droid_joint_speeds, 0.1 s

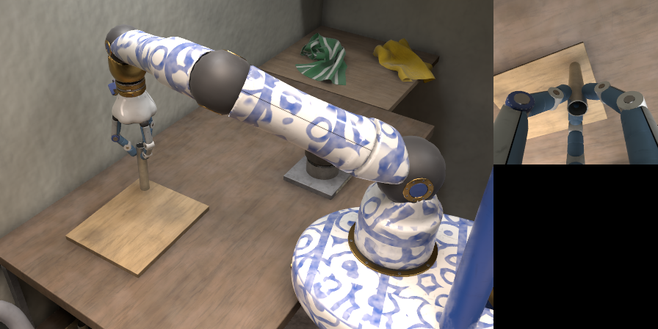R joints -22 61 -62 71 52 77 115, 625 -84 121, -1 0 -100, -88 -47 1, 16, tips 0 -14 146, 14 8 146, -15 8 146. Torso joints 578. Base. Camera 68 760 817, 27 -75 -60, -94 -35 1

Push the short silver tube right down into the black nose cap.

[0.00, -0.13, -0.06, -0.11, -0.11, 0.18, 0.07, 0.99, 0.000, 0.000, 0.000, 0.000, 0.000, 0.000, 0.000, 0.000, 0.000, 0.000, 0.000, 0.000, 0.00]
